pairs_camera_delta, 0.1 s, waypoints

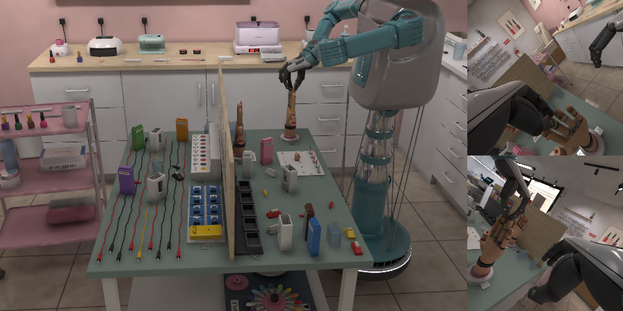R 262 -343 2261, -26 96 7, -82 -18 -55, 58, tips 15 10 124, 21 83 125, 4 83 125. L 254 -291 2072, -8 87 49, 99 14 -8, 3, tips 15 -36 124, 22 -52 125, 4 -57 124. Base. Camera 921, 0 -89 -45

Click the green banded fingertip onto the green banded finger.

R: position x=-1 y=+0 z=+0 rotation rx=+0.0 ry=+0.2 rz=-0.1 grip=+1 thumb thumb_x=+0 thumb_y=+0 thumb_z=+0 index index_x=+0 index_y=+0 index_z=+0 middle middle_x=+0 middle_y=-1 middle_z=+0 | L: position x=+1 y=+12 z=+4 rotation rx=-0.4 ry=+0.2 rz=-0.3 grip=-3 thumb thumb_x=+2 thumb_y=-15 thumb_z=-5 index index_x=-1 index_y=+10 index_z=-4 middle middle_x=+0 middle_y=+6 middle_z=-2 | base forward=+0 left=+0 turn_left=+0.0
